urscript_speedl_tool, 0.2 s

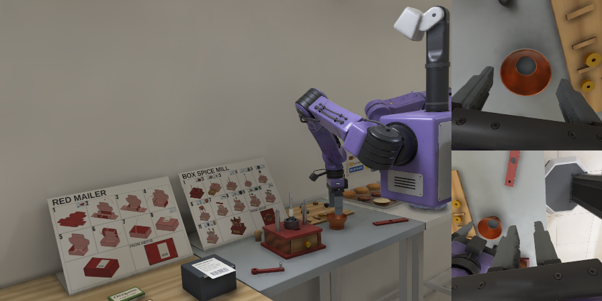R 544 327 1511, 0 100 0, 62 0 -78, 24. L 400 487 1578, 0 100 0, 4 0 100, 94. Base. Camera 568, -1 15 99, 100 7 0

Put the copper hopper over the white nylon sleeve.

speedl(in_tool([0.000, 0.000, 0.000, 0.00, 0.00, 0.00]), a=5) # right
rq_move(189) # right
speedl(in_tool([-0.001, 0.000, 0.090, 0.00, 0.00, 0.00]), a=5) # left
rq_move(0) # left
set_base([0.000, 0.000, 0.00])
